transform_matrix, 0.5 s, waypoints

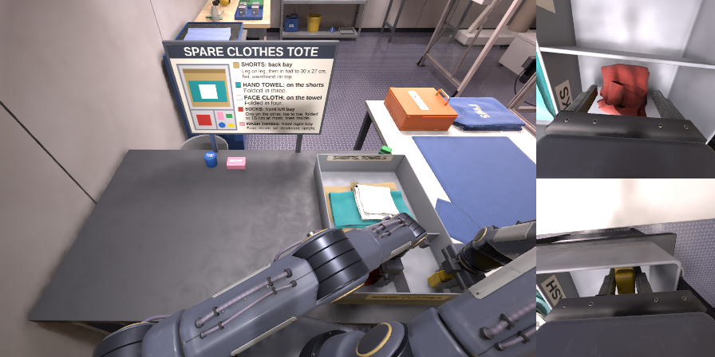R 291 -525 57, 0 0 -100, -100 0 0, 30. L 334 -336 44, 0 0 -100, -100 0 0, 101. Base. Head 0 49. Camera 50 -4 785, 66 0 -75, 0 -100 0
right matrix: -0.004 -1.000 -0.003 0.291 -1.000 0.004 0.002 -0.525 -0.002 0.003 -1.000 0.057; gripper: 0.030
left matrix: 0.002 -1.000 -0.001 0.334 -1.000 -0.002 -0.003 -0.336 0.003 0.001 -1.000 0.044; gripper: 0.101
base: 0.000 0.000 0.000
head: 0.001 0.850

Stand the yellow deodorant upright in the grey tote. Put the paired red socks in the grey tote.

right matrix: -0.005 -1.000 -0.002 0.291 -1.000 0.005 0.001 -0.526 -0.001 0.002 -1.000 0.050; gripper: 0.027
left matrix: 0.001 -1.000 0.000 0.334 -1.000 -0.001 -0.006 -0.313 0.006 0.000 -1.000 0.122
head: 0.002 0.848
